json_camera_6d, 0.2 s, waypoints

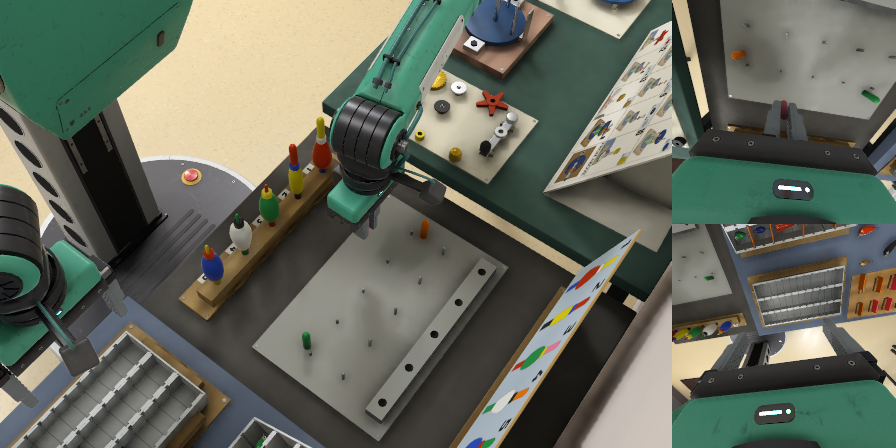R -262 124 791, 1 52 85, -61 68 -41, 110. L 41 2 1118, 2 53 85, -61 68 -41, 11. Base. Camera 1797, -2 -53 -85
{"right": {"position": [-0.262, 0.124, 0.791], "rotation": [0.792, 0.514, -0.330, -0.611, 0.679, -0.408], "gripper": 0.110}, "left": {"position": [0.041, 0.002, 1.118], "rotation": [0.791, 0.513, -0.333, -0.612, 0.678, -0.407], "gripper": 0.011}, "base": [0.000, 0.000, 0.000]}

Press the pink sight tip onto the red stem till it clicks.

{"right": {"position": [-0.262, 0.124, 0.791], "rotation": [0.792, 0.514, -0.331, -0.611, 0.678, -0.409], "gripper": 0.110}, "left": {"position": [-0.003, -0.025, 1.100], "rotation": [0.791, 0.515, -0.329, -0.611, 0.679, -0.407], "gripper": 0.000}, "base": [0.000, 0.000, 0.000]}
